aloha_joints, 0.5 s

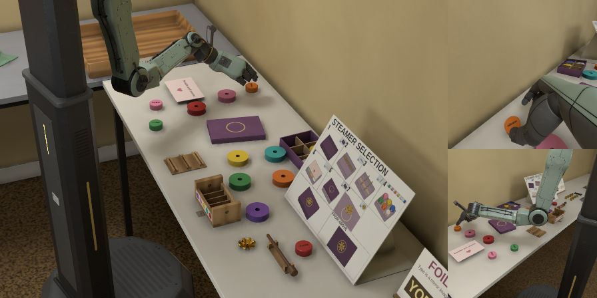R joints -21 3 92 -46 -66 119, 651 66 81, 65 17 -75, 25 -97 0, 38, tips 20 17 148, 19 95 150, 8 52 89, -13 48 79. Torso joints 736. Base. Camera -875 -1869 1390, 49 67 -55, 80 -59 0
[-0.363, 0.059, 1.600, -0.805, -1.147, 2.078, 0.33, 0.020, 0.017, 0.148, 0.019, 0.095, 0.150, 0.008, 0.052, 0.089, -0.013, 0.048, 0.079, 0.736, 0.000, 0.000, 0.000]

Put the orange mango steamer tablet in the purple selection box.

[-0.349, 0.144, 1.366, -0.854, -1.025, 2.191, 0.33, 0.020, 0.016, 0.148, 0.020, 0.096, 0.150, 0.008, 0.053, 0.089, -0.013, 0.048, 0.079, 0.736, 0.000, 0.000, 0.000]
